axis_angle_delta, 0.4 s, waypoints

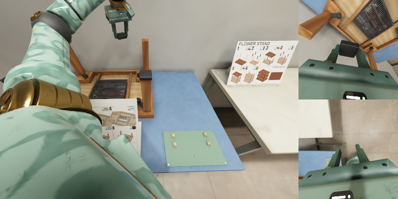R 552 -392 356, 20 -4 -98, -49 -87 -6, 45. L 472 619 361, 6 30 -95, -98 18 0, 50. Base. Head 48 50. Camera 173 57 547, 43 48 -77, 74 -67 0

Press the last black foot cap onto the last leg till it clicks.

right position: -0.1 0.0 0.0
left position: -0.1 0.0 0.1; rotation: -0.12 -0.99 -0.09 0.1; gripper: 4.0
base: 2.0 -1.6 -4.4
